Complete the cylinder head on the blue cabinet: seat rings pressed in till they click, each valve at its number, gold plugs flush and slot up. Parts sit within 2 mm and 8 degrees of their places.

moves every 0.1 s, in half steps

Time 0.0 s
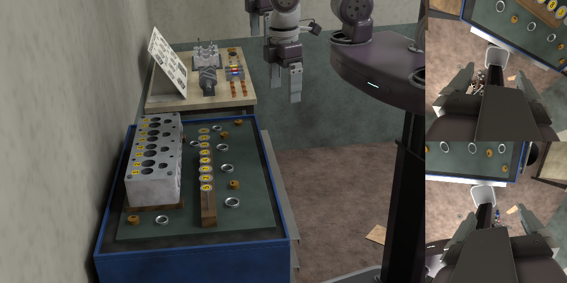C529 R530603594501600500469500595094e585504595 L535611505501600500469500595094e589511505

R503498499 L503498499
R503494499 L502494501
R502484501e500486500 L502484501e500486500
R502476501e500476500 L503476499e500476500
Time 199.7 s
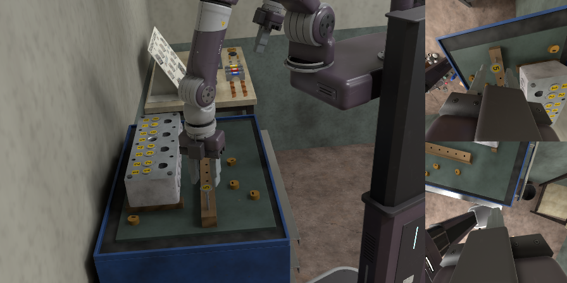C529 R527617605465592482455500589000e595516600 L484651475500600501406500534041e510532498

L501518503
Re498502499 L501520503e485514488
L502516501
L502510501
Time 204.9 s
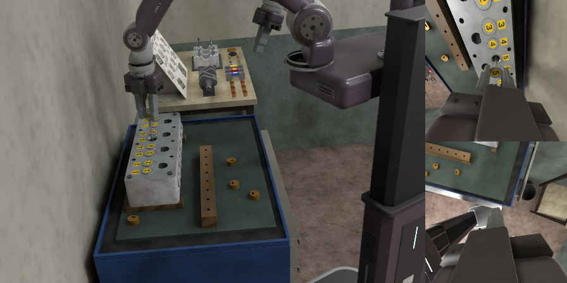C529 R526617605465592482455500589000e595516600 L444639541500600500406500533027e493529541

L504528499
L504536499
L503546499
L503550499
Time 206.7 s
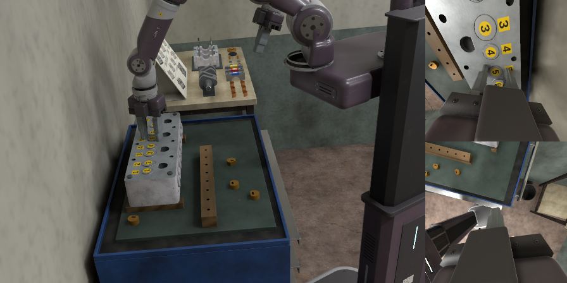C529 R526617605465592482455500589000e595516600 L444654540500600500406500533036e486541541

L504488499
L510478497499502502500
L531476485500508500500
L557480471500516500500
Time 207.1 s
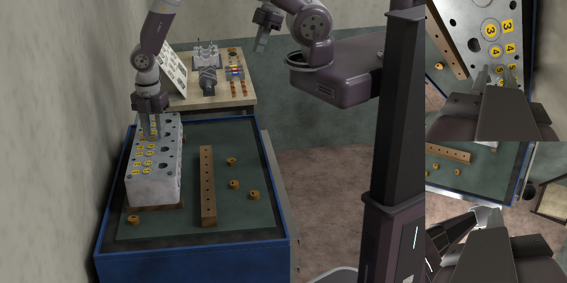C529 R526617605465592482455501589000e595516600 L448651538499600500407500537036e489537540

L576488458500522500500
L588496454500526500504
L593504452501528498500
L594508450501528498500
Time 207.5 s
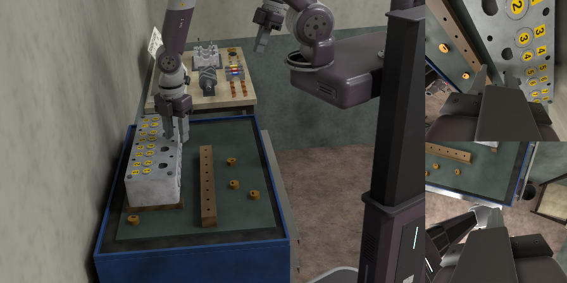C529 R527617605465592482455500589000e595516600 L466651529499600500416499554040e495530534

L594514450499528497500
L591520451496528499500
L590530453496528499500
L588536454499528497500
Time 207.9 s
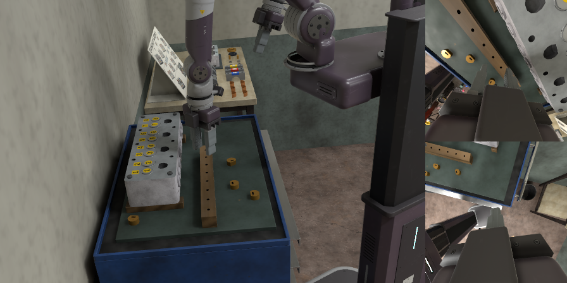C529 R527617605465592482455500589000e595516600 L485656519499600499429500570040e499529525

L583542455499528497500
L578548457499528497500
L565554465498524499500
L549554475498520499500
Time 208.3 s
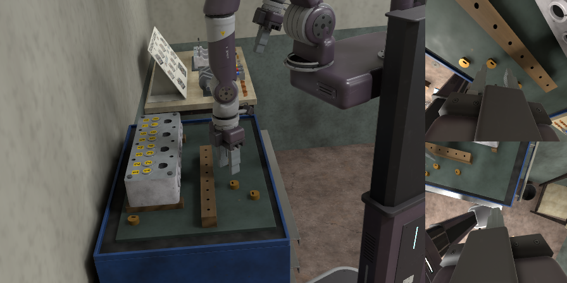C529 R527617605465592482455500589000e595516600 L500667511500600500443500582040e507539516

L526542486498512499500
L508528494499506497500
hold
L500502500
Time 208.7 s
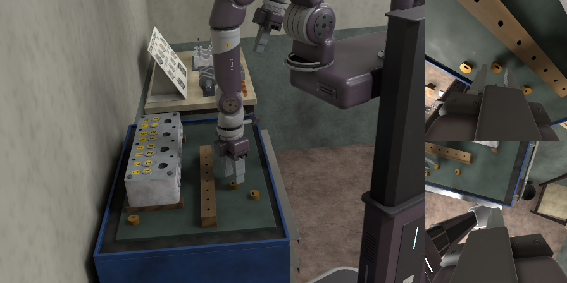C529 R526617605465592482455500589000e595516600 L501672510501600500447501585040e510546515

hold
hold
hold
hold
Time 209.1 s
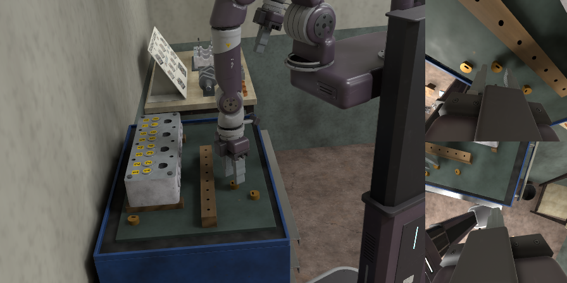C529 R527617605465592482455500589000e595516600 L502672510501600499447501585040e510546515

hold
hold
hold
L501500503
hold
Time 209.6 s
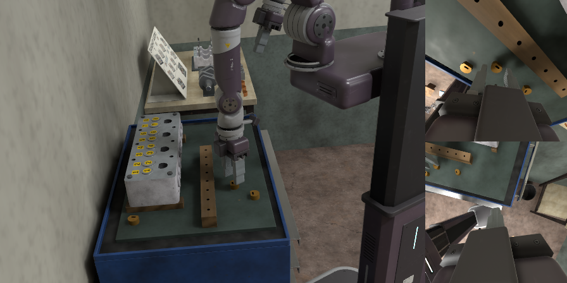C529 R526617605465592482455500589000e595516600 L501672510501600499447501585040e510546515

hold
hold
L500508500499500502500
L500518500
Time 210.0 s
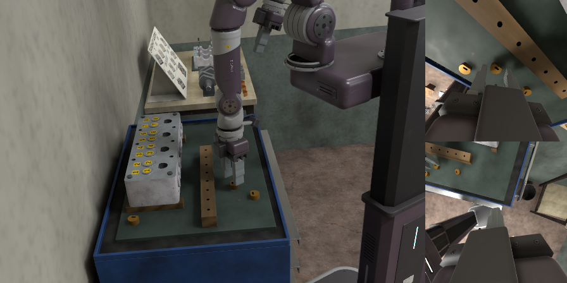C529 R527617605465592482455500589000e595516600 L501674510500600499447501585040e510547515

L502520501
L504518501
L502512501
L502506501
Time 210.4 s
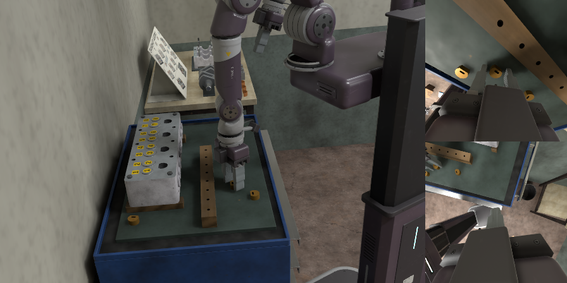C529 R527617605465592482455500589000e595516600 L501677510500600499447501585040e510551515

hold
hold
hold
L502498501500500500460
hold
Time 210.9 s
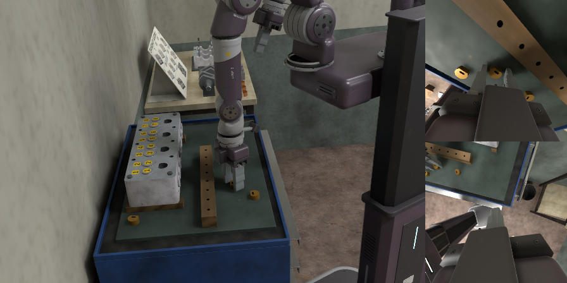C529 R527617605465592482455500589000e595516600 L501678510500600499447501585026e510551515

hold
hold
L502492501
L501480503
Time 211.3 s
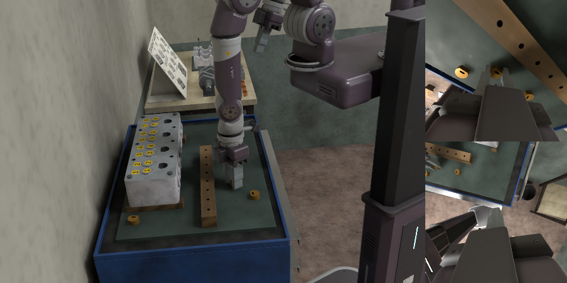C529 R527617605465592482455500589000e595516600 L501677510500600499447501585026e510551516

L490462509
L478444522
L458434536
L441432547
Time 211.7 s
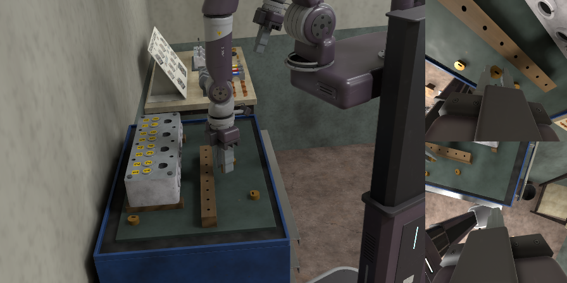C529 R527617605465592482455500589000e595516600 L494665515500600498447502585026e507540520

L432438557
L428444562
L425450565502500501500
L422454566503500503500
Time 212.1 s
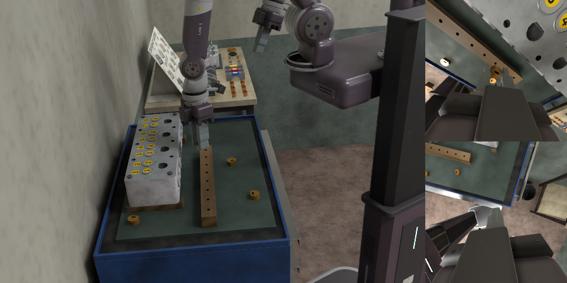C529 R526617605465592482455500589000e595516600 L478653527500600498447502585026e501530531

L420462565
L418470567504500501500
L418482565
L424496560
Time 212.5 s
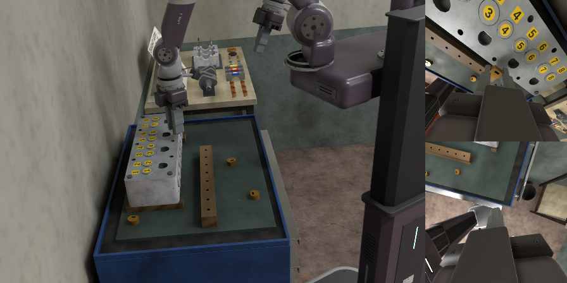C529 R527617605465592482455500589000e595516600 L462648539500600499447500584026e498530540

L442506546
L468514525
L488514511
hold
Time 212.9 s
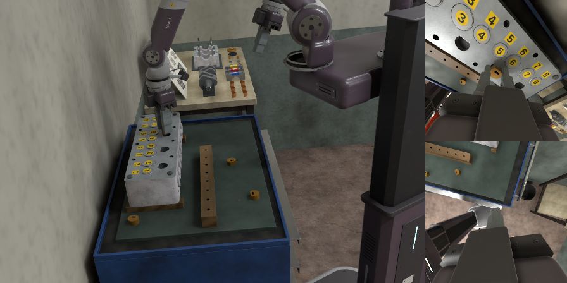C529 R526617605465592482455500589000e595516600 L454651546500600500447500585026e493535544

hold
hold
hold
hold
L503500499
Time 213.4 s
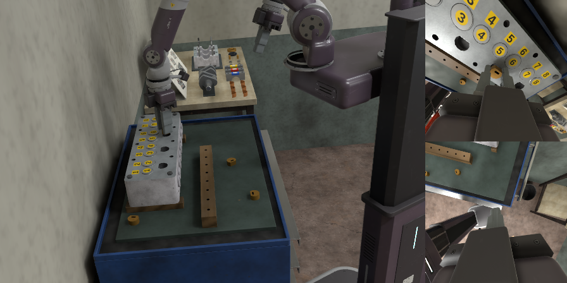C529 R526617605465592482455500589000e595516600 L454651546500600500447500585026e493535544

L503504499500498500500
L503508499
L503510499
L503512499
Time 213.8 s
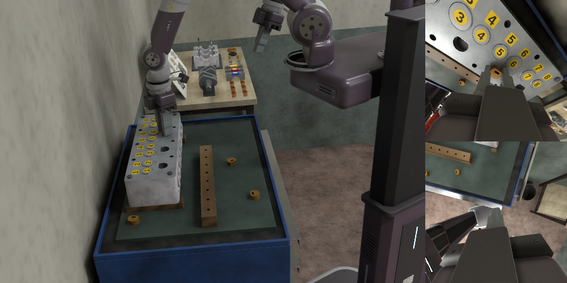C529 R526617605465592482455500589000e595516600 L454653546500600500446500584026e492537544

L502510501
hold
hold
hold
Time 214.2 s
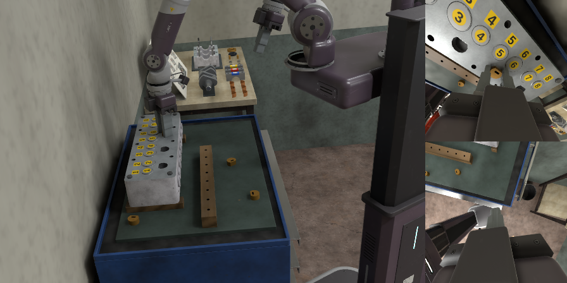C529 R527617605465592482455500589000e595516600 L453654546499600500446500584026e492538544

L503506499498500499510
L503506499498500499507
hold
L501506503
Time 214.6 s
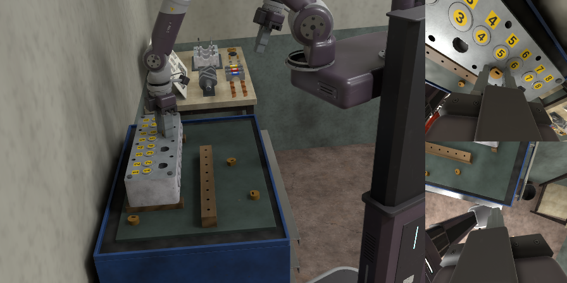C529 R527617605465592482455500589000e595516600 L454654546499600500446500584032e492538544

L501504503
L501492503
L501478503
L504478501
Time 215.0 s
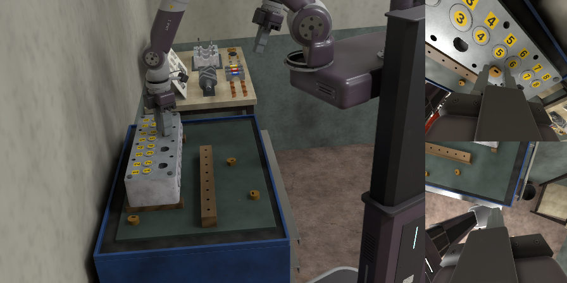C529 R526617605465592482455500589000e595516600 L453652546499600499446500584033e492536544

L506486500500500500467
L507494498
L505500498
L503510497
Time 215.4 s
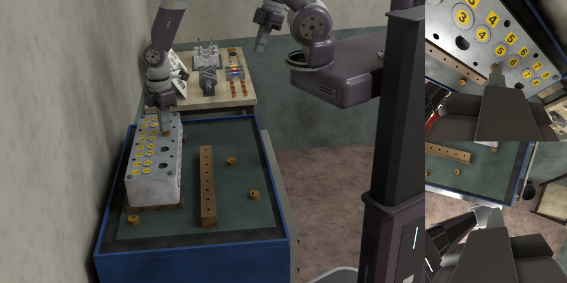C529 R527617605465592482455500589000e595516600 L454652546500600499446500584000e493535544

L503518499
L502524501
L502528501
L503524499
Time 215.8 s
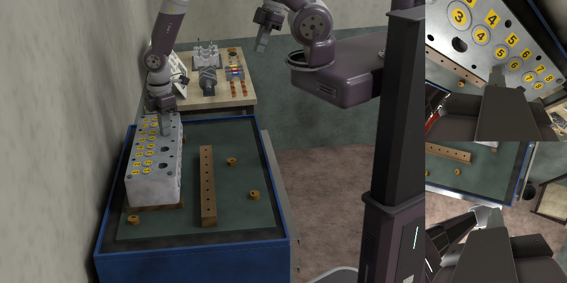C529 R527617605465592482455500589000e595516600 L454654546499600499446500584000e491538544

L503526499
L503526499501500498500
hold
hold
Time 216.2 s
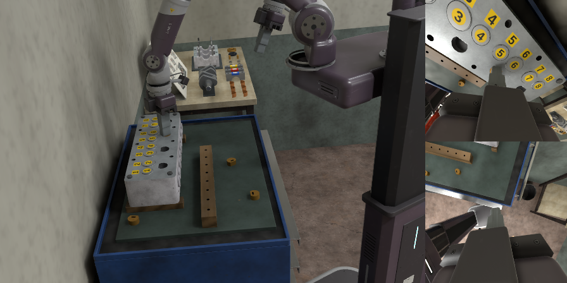C529 R527617605465592482455500589000e595516600 L454655546500600500446500584000e491539544

hold
L503514499
L505498498
L511470491
L526442481
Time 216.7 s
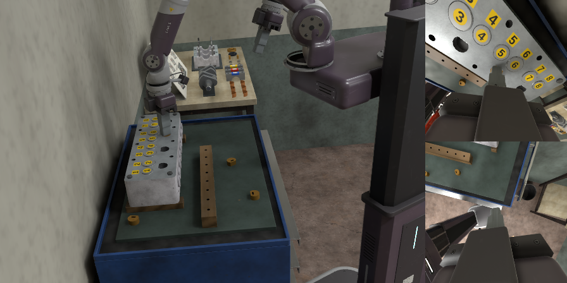C529 R526617605465592482455501589000e595516600 L454653545501600500446500584000e493536543

L556440460
L580462441499502502540
L588486429
L589504427
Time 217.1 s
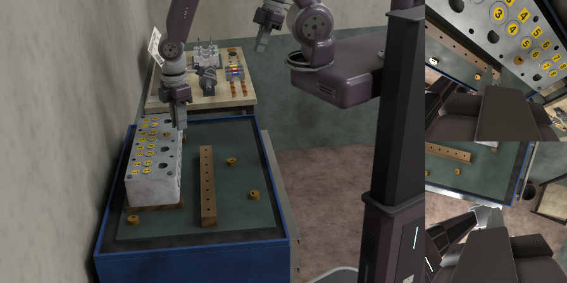C529 R527617605465592482455500589000e595516600 L466644536499600500447499585019e502526537

L586516428497500497500
L586524430
L585530432
L587536433
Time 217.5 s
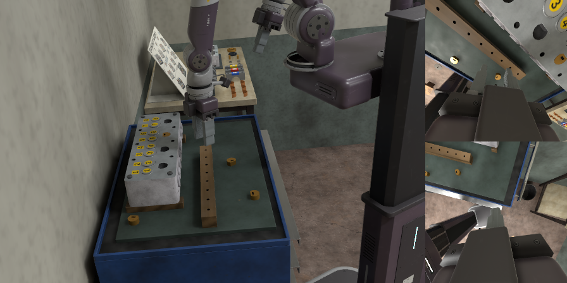C529 R526617605465592482455501589000e595516600 L483648521500600499447500585040e507525526

L587540433
L585544432499500497500
L580546433
L575550435
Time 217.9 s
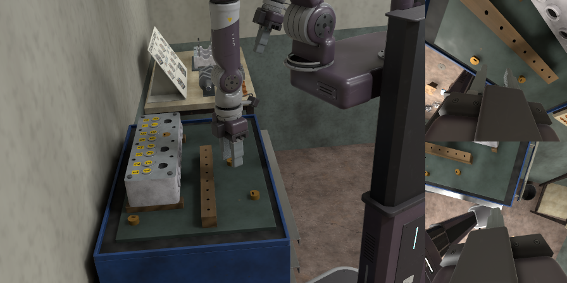C529 R527617605465592482455500589000e595516600 L501657508501600500447501585040e511532512

L566554444
L554556455
L533546473
L512530489
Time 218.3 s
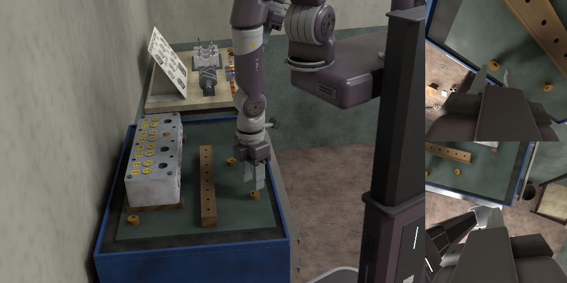C529 R527617605465592482455500589000e595516600 L514670497500600500447500585040e520543504

L503514497
L501504498498502499500
hold
L502498501
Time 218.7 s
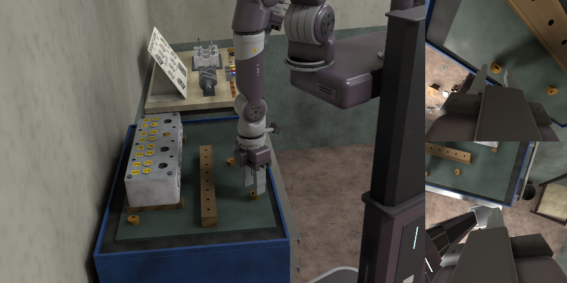C529 R526617605465592482455500589000e595516600 L514672496501600499447501585040e521546505

hold
hold
hold
L502510501
